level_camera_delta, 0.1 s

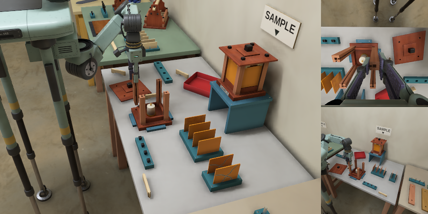R -101 663 1126, 1 100 0, -30 0 95, 21. Base. Camera 859, 1 59 81, 100 -2 0

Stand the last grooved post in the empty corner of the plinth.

R501506500500500500490 B500500500
